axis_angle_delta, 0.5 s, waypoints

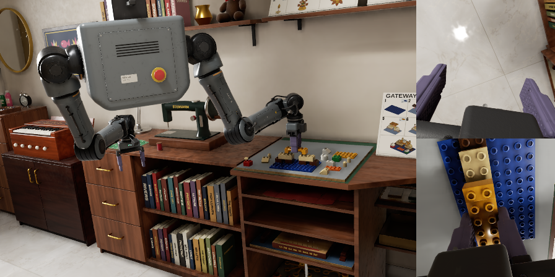R 118 -679 847, 0 0 -100, -60 80 0, 30. L 463 -11 809, 0 0 -100, 0 -100 0, 94. Base. Camera -1371 257 1367, 91 -33 -25, -36 -93 -9

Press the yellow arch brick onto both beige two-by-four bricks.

right position: 0.1 0.0 -0.1; rotation: 0.29 -0.28 -0.92 0.6; gripper: 0.0
left position: 0.0 0.0 0.0
base: 0.0 0.0 0.0
